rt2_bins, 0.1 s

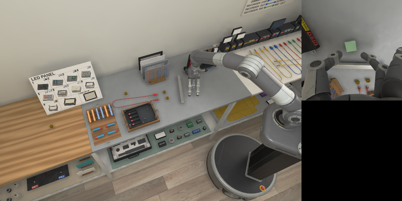R 680 -178 64, 0 1 -100, -43 90 1, 56, tips 0 -41 176, 30 125 157, 0 38 178, -30 124 157. Base. Camera 571 852 1334, 22 -50 -84, -92 -40 0

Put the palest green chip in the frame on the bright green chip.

0 128 128 121 127 130 130 161 128 128 128 128 128 128 128 128 128 128 128 128 128 128 128
